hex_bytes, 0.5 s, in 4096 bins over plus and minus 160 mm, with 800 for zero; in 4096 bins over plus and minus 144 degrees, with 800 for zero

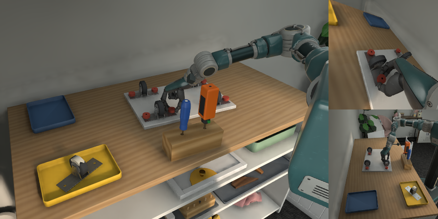R 46 520 828, -4 99 -9, -92 0 40, 21, tips 15 30 124, 24 66 125, 6 66 125, -10 40 64, -22 40 58. Base. Camera 557, 1 54 84, 100 -3 0

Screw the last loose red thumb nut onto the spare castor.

8187FA8097DF7FF977EED7F078A84280E83B8177F98338248038087C98048067D1800800800
